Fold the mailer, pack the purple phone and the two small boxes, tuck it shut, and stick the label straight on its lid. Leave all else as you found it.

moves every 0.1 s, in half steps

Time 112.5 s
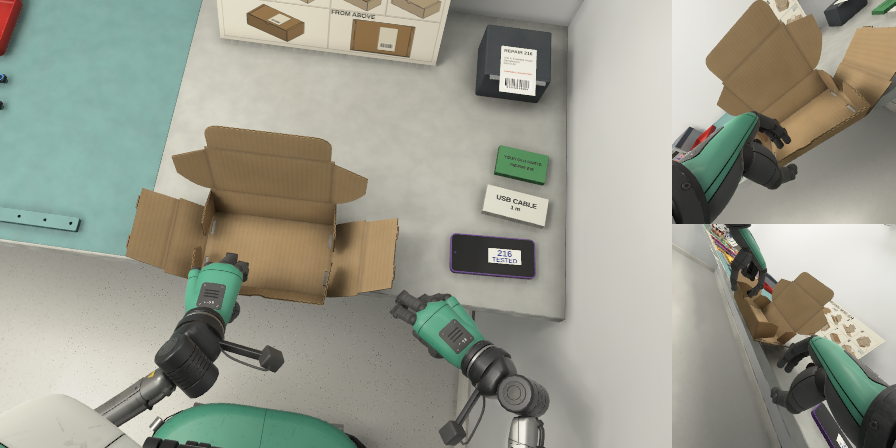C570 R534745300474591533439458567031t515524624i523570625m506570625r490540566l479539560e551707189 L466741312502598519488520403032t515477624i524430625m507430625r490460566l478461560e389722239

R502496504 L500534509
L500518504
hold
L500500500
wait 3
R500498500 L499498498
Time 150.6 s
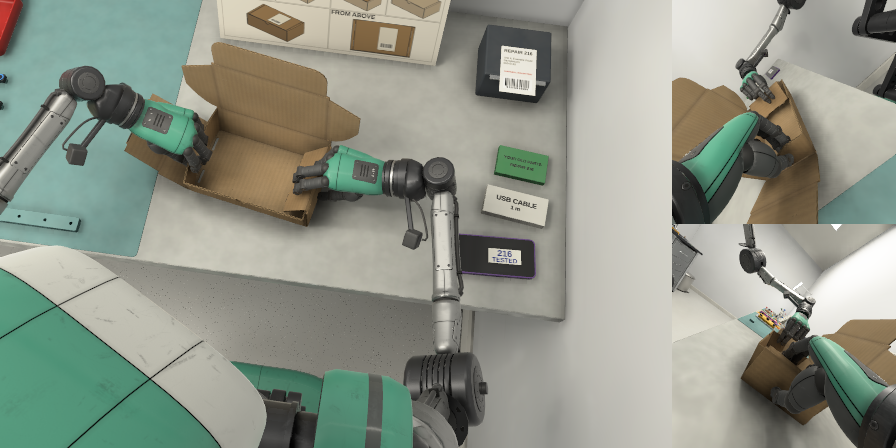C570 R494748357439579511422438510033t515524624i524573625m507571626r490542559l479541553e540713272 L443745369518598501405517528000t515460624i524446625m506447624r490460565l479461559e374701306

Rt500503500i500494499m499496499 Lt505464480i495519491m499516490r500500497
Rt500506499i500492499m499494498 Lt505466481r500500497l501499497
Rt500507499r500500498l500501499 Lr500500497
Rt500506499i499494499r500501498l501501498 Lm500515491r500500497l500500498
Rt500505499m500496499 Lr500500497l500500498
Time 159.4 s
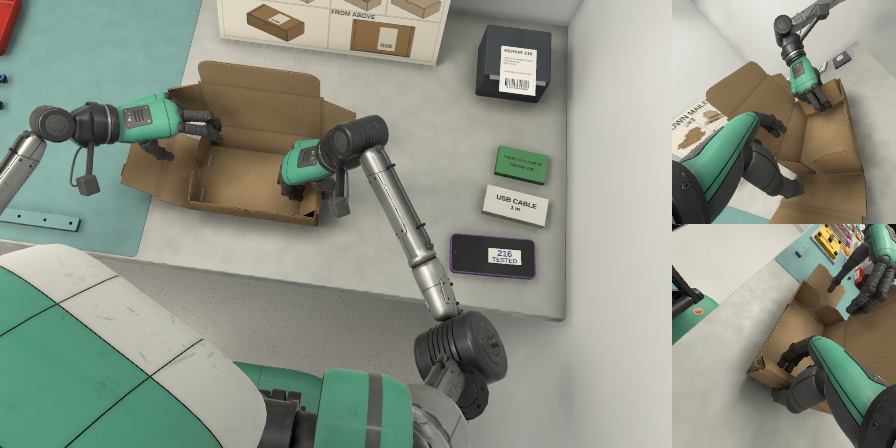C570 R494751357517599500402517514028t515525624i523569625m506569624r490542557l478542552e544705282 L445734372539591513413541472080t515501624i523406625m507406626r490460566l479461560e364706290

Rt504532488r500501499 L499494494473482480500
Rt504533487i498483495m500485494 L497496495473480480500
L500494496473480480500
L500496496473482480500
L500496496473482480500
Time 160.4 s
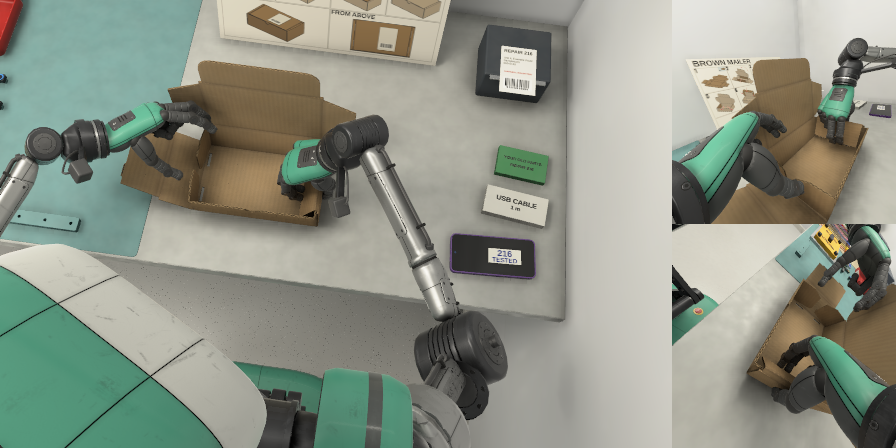C570 R494751357517599500402517514028t515526624i523569625m507569624r490543557l478542552e544705282 L446733369568573489445541427080t515501624i523406625m507406626r490460566l479461560e365711282

L500506496473480480500
L500506496473482480500
L500506496473482480500
L500506496473480480500
L502506495473480480500
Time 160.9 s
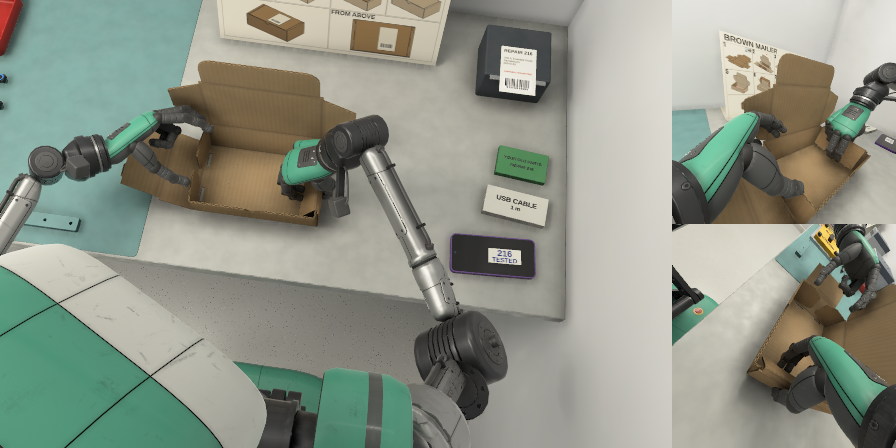C570 R494751357517599500402517514028t515526624i523569625m507569624r490543557l478542552e544705282 L446734368582556487465529411080t515501624i523406625m507406625r490460566l479461560e366713277

L502506495473482480500
L502506495473482480500
L501512497474482482500
L501524502474482483500
L501526506481488487500
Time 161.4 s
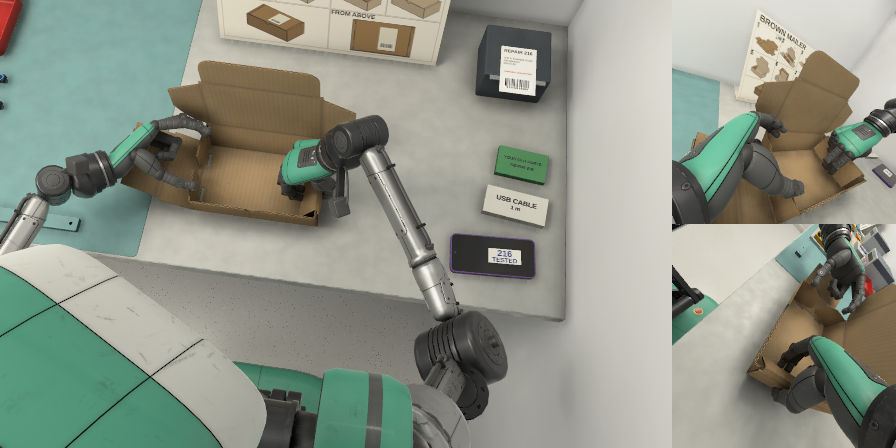C570 R494751357517599500402517514028t515526624i523569625m507569624r490543557l478542552e544705282 L447737368591539489483511402080t515501624i523406625m507406626r490460566l479461560e368715272

L502516504490494494500
L501504502
hold
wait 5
L503500496
L506504495502498499500
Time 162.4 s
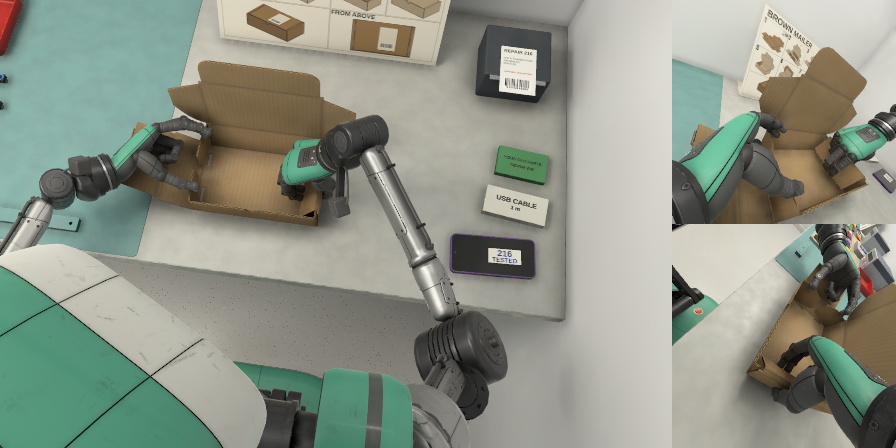C570 R494751357517599500402517514028t515526624i523569625m507569624r490543557l478542552e544705282 L448738368592538489485509402080t515501624i523406625m507406626r490460566l479461560e369716271

L506506495
L504508498
L500506500
L500506500
hold
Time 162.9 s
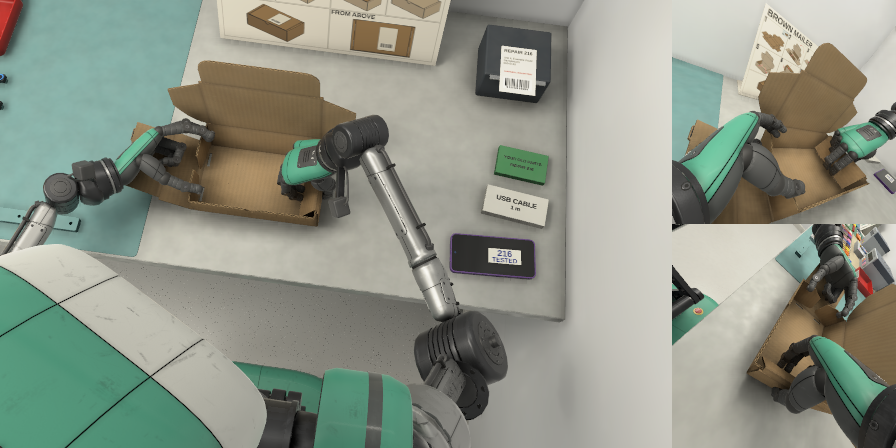C570 R494751357517599500402517514028t515526624i523569625m507569624r490543557l478542552e544705282 L448740367592537490486510402080t516501624i523406625m507406625r490460566l479461560e370717270

hold
Lt498500500
Lm499500500
Lt497500500
R498502501t502518495i500491498m499493498 Lt498494500i500506500m499505500
R494502501t500499500i500499500m500499500 L500504500t499488500i500511500m500511500
Ri500501500m500501500 Lt499497500i500501500m500501500
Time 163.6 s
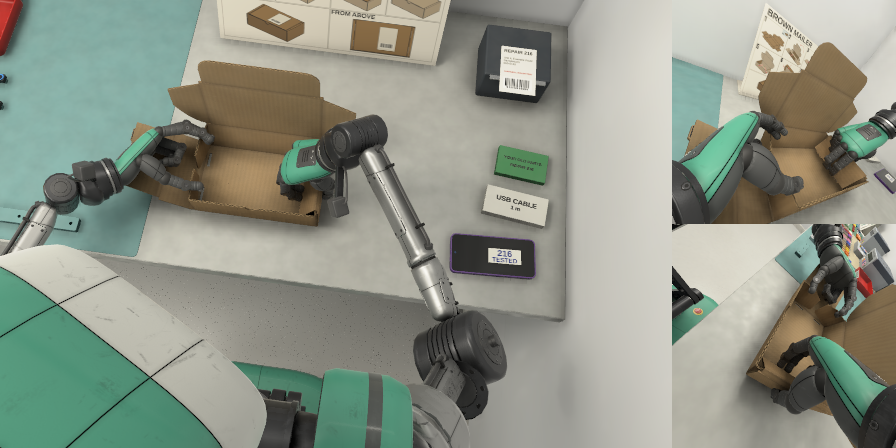C570 R493751357517599500402517514032t515522624i523569625m507569624r490543557l478542552e544705282 L448740367592537490486510402066t516493625i523414625m507411626r490460566l479461560e370717270

R496502500t500500499i499502500m500502500 L500504500t499491500i500504500m500505499r500500498l500500498
Rt500501499i500503500m500503500 L500504500t499484499i500507500m499509499r500500497
Ri500502500 Lt500482499i500510500m499511499r500500497l501500497
L499506498t500485498i500509499m499512499r500500497
Rt501503500m500500501r500497509l500497508 Lt500494499r500500497l501499498
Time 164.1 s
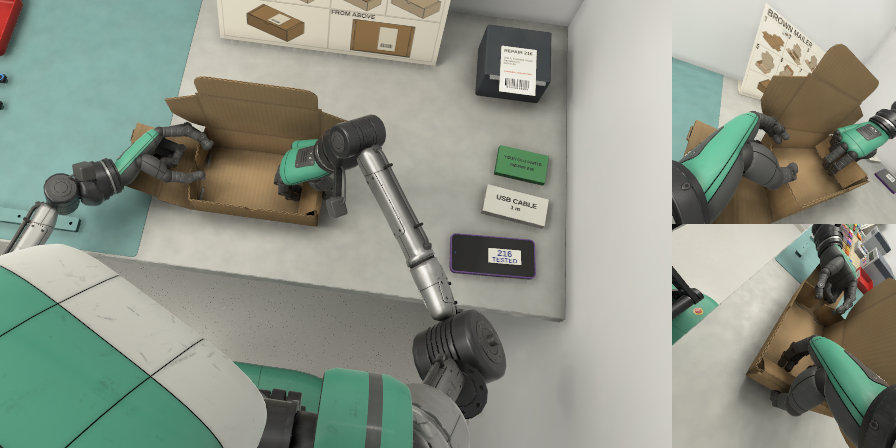C570 R493751357517598500403517514037t514520624i523572625m507572624r490543557l479541552e544705282 L448740367592537491486511402037t517475623i523423625m507422624r490460562l479461556e370717270

Rt501509499i500497500m500497500r500497507l500498506 Lt499502500i500501500m499502500r500500497l500500498
Rt502516498i500493500m499494499r500499502l500500502 Lt499506501i500498501m499499501r500500497l500500498
Rt502516497i500493499m499493498r500500497l501501498 Lt499508501i500497501m499498501l500500498
Rt501512498l501501498 Lt499507501i500497500m500498501r500499499
Rt500505499m500498500r500500497l501501498 Lt499506500m500498500r499498500l500499500
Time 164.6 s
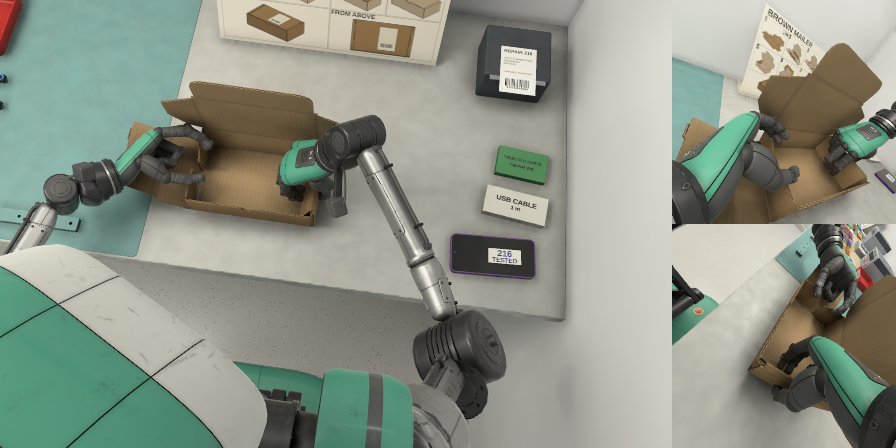C570 R493751357517598500403517514023t516528623i523566624m506566623r490541561l479540555e544705282 L448740367592537491486511402045t517481624i523421626m507421625r491460559l479460554e370717270

Rt499502500i500500501m501500501l500500498 Lt498505500i500498500r499499502l500500501
Rt499501500i500501501m501501501r499501498l500500498 Lm499498500r500500503l500500502
Rt499500500i500502500m500502501 Lt498504500l500501502
Rt499499500r500501501l500500501 Li500499500r500500502l501501502
Ri500501500r500500502 Lr500500502
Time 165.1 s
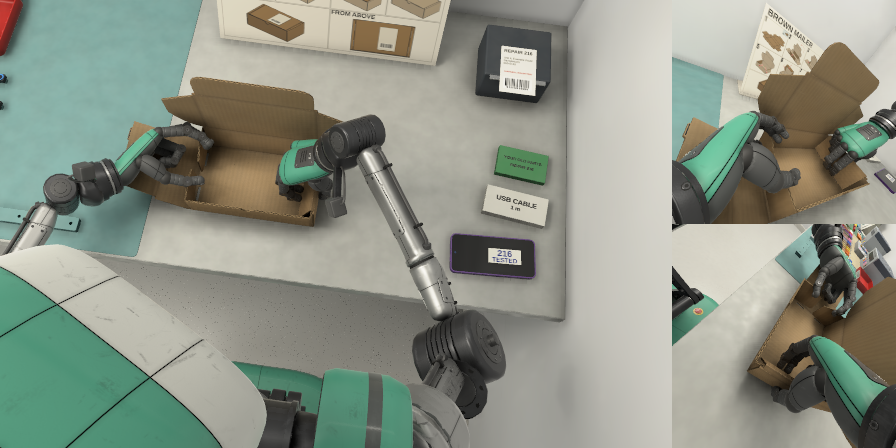C570 R493751357517598500403517514027t515526624i523568625m506568625r490541559l478541554e544705282 L448740367592537491486510402051t517485624i524419626m507419625r490459562l479461556e370717270

Rr500500503l501499503 Lr500500502l500500502
Rl500500502
Rr500500501l500500501 Lt498503500r500500501l500500501
Rr500500498l500500498
R498500501t500499500i500501500m500501500l500500498 Lr500500501
R496500502t500498500i500502500m500502500
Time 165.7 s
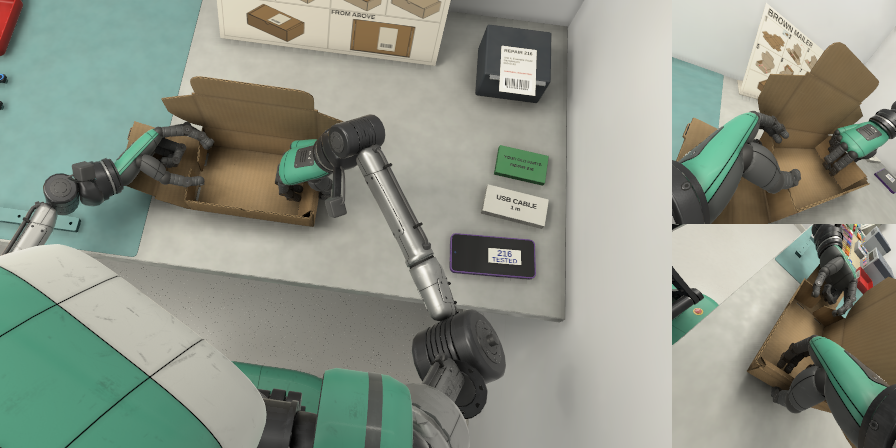C570 R492751357517598500403517514029t515525624i523569625m506569625r490541560l478540554e544705282 L448740367592537491486510402052t517486624i524419626m507419625r490459564l479461558e370717270

R496500502t500497500i500503500m500503500
Rt500497500i500503500m500504500
Rt500497500i500503500
Rt500498500m500502500
Rt500499500
